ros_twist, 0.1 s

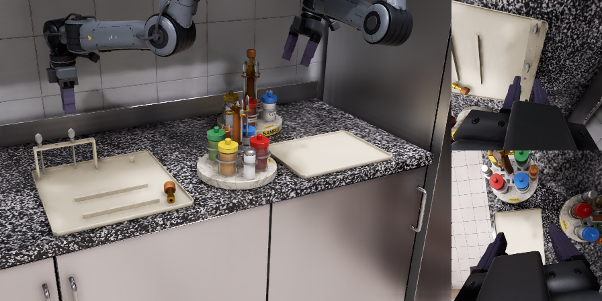R 269 -165 1147, -3 37 -93, 100 9 0, 80. L 408 491 1045, -1 0 -100, 100 0 -1, 24. Base. Camera -1056 720 1522, 83 -41 -39, -44 -90 1

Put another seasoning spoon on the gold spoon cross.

right_twist: {linear: {x: 0.000, y: 0.000, z: 0.000}, angular: {x: 0.00, y: 0.00, z: 0.00}}
right_gripper: {position: 0.080}
left_twist: {linear: {x: 0.000, y: 0.005, z: -0.081}, angular: {x: 0.00, y: 0.00, z: 0.00}}
left_gripper: {position: 0.024}
cmd_vel: {linear: {x: 0.000, y: 0.000}, angular: {z: 0.00}}
